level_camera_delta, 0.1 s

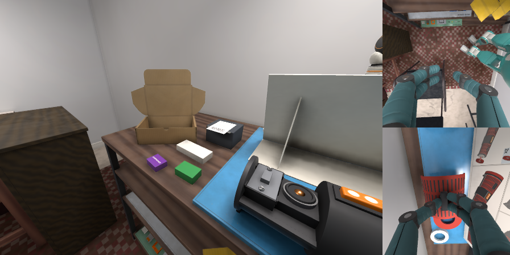R 539 159 399, -1 100 0, -62 -1 -78, 9, tips 0 -17 146, 12 9 147, -12 9 147. L -298 23 102, 2 100 -1, 70 -2 -71, 25, tips 0 22 145, 12 -20 147, -12 -21 147. Base. Head -9 23. Camera 1077, 0 39 92, 100 0 0

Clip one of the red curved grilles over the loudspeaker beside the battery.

R486449491500500500491t500517493i500489496m500488495 L500500500500500500501t500500500i500500500m500499500 B500500500
